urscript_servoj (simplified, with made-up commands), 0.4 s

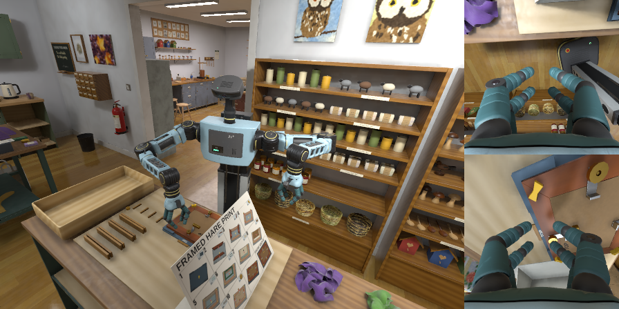R joints 70 37 -77 99 -106 81 92, 500 -88 89, 12 18 -98, -85 53 -1, 31, tips 18 -22 131, 19 25 131, -19 22 131, -19 -22 131. L joints 67 101 -56 132 -79 96 -76, 321 372 212, 0 0 -100, -32 -95 0, 21, tips 18 19 131, 19 -19 131, -19 -19 131, -19 19 131. Torso joints 722. Base. Camera 1159 336 787, -87 -25 -42, -29 96 4
right: servoj([1.2253, 0.6402, -1.3449, 1.7222, -1.8550, 1.4080, 1.6058])
right: rq_move(184)
right: set_thumb([0.018, -0.022, 0.131])
right: set_index([0.019, 0.025, 0.131])
right: set_middle([-0.019, 0.022, 0.131])
right: set_ring([-0.019, -0.022, 0.131])
left: servoj([1.1702, 1.7678, -0.9728, 2.3022, -1.3765, 1.6687, -1.3265])
left: rq_move(206)
left: set_thumb([0.018, 0.019, 0.131])
left: set_index([0.019, -0.019, 0.131])
left: set_middle([-0.019, -0.019, 0.131])
left: set_ring([-0.019, 0.019, 0.131])
set_torso([0.722])
set_base([0.000, 0.000, 0.0000])

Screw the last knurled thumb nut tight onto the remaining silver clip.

right: servoj([1.1665, 1.0073, -1.2839, 1.8784, -1.7332, 1.3725, 1.2955])
right: rq_move(191)
right: set_index([0.019, 0.022, 0.131])
left: servoj([1.1697, 1.7675, -0.9729, 2.3017, -1.3776, 1.6690, -1.3270])
left: rq_move(207)
set_base([0.000, 0.000, 0.0001])
